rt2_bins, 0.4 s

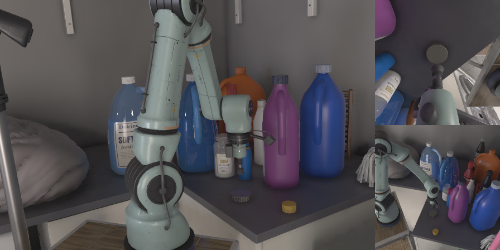R 568 -193 81, -1 -1 -100, -97 -24 1, 40. Camera -470 -450 496, 90 36 -23, 36 -93 -7

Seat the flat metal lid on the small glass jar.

0 128 128 125 129 126 126 0
